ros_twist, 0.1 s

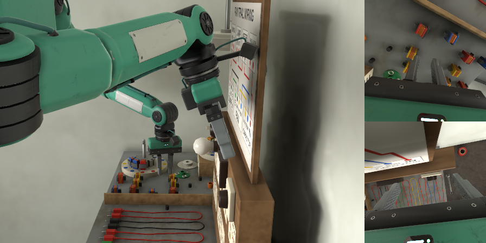R 573 -246 409, 35 0 -94, 0 -100 0, 110. L 430 334 80, 0 0 -100, -97 -24 0, 25. Base. Camera 502 -928 653, -1 96 -30, 100 1 1

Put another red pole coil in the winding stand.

right_twist: {linear: {x: 0.000, y: 0.000, z: 0.000}, angular: {x: 0.00, y: 0.00, z: 0.00}}
right_gripper: {position: 0.110}
left_twist: {linear: {x: 0.074, y: -0.112, z: -0.052}, angular: {x: -0.03, y: -0.01, z: -1.02}}
left_gripper: {position: 0.025}
cmd_vel: {linear: {x: 0.000, y: 0.000}, angular: {z: 0.00}}
